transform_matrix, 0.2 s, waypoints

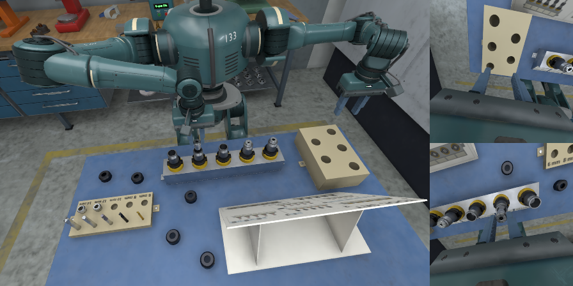R 324 -77 191, 0 -1 -100, -1 -100 1, 23. L 316 397 237, 0 0 -100, -8 -100 0, 46. Base. Camera 760 -64 690, -64 6 -77, 13 99 -3
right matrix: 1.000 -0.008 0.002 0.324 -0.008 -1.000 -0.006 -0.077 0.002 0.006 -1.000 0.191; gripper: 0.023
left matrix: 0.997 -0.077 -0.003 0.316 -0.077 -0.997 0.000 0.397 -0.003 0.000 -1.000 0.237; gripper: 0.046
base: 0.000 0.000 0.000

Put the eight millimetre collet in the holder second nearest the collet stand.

right matrix: 1.000 -0.008 0.003 0.324 -0.008 -1.000 -0.006 -0.079 0.003 0.006 -1.000 0.175; gripper: 0.012
left matrix: 0.997 -0.077 -0.003 0.315 -0.077 -0.997 0.000 0.398 -0.003 0.000 -1.000 0.237
